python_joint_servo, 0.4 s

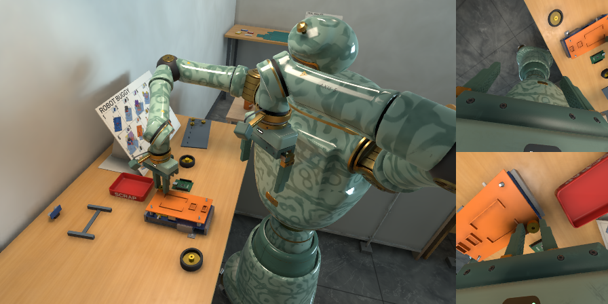R joints 106 49 -114 115 -118 83 -162, 442 -226 80, 0 1 -100, 39 -92 -1, 27. L joints 142 33 -98 121 162 -104 117, 333 102 350, 0 0 -100, 0 -100 0, 110. Torso joints 293. Base. Camera 682 445 728, -49 -66 -57, -84 54 9
right.servo_j([1.848, 0.859, -1.995, 2.000, -2.058, 1.457, -2.827])
right.gripper.move(0.027)
left.servo_j([2.487, 0.576, -1.707, 2.115, 2.830, -1.819, 2.043])
left.gripper.move(0.110)
torso.move(0.293)
base.move(0.000, 0.000, 0.000)

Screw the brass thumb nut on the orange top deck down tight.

right.servo_j([1.778, 0.873, -1.904, 2.003, -2.120, 1.529, -2.089])
right.gripper.move(0.012)
left.servo_j([2.488, 0.578, -1.707, 2.115, 2.831, -1.821, 2.042])
